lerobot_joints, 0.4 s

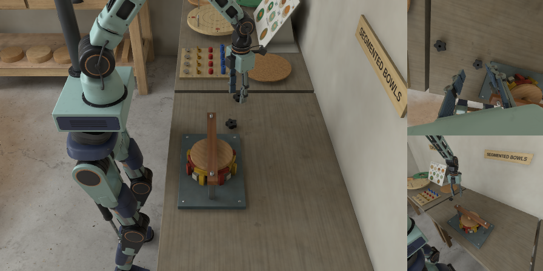R joints -15 32 1 108 -1 40 -14, 485 124 158, 0 0 -100, 50 -87 0, 60. Torso joints 440. Base. Camera 367 -1033 1042, -1 72 -69, 100 0 0
{"j1.pos": -14.6, "j2.pos": 31.8, "j3.pos": 0.9, "j4.pos": 107.8, "j5.pos": -0.9, "j6.pos": 40.3, "j7.pos": -13.6, "grip.pos": 44, "t1.pos": 439.7, "forward.pos": 0.0, "left.pos": 0.0, "turn_left.pos": 0.0}

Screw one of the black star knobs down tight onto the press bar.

{"j1.pos": -14.2, "j2.pos": 39.5, "j3.pos": 12.6, "j4.pos": 98.5, "j5.pos": -11.8, "j6.pos": 42.8, "j7.pos": -44.0, "grip.pos": 44, "t1.pos": 439.7, "forward.pos": -0.2, "left.pos": 0.0, "turn_left.pos": 0.0}
